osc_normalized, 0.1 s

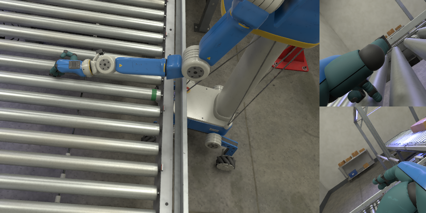R 494 19 439, 44 86 -24, 89 -45 2, 96, tips 15 -12 123, 21 106 124, 4 106 125. L 682 339 -1, 56 10 -83, -77 -32 -56, 0, tips 63 -57 51, 17 -50 125, 6 -43 75. Camera 295 949 942, -3 -53 -85, -97 -20 16

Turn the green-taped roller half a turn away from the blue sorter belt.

[0.000, -0.003, 0.000, 0.000, 0.000, 0.000, -1.00, 0.000, 0.000, 0.000, 0.000, 0.000, 0.000, 0.000, 0.000, 0.000, 0.000, 0.002, 0.000, 0.000, 0.000, 0.000, 1.00, 0.000, 0.000, 0.000, 0.000, 0.000, 0.000, 0.000, 0.000, 0.000]
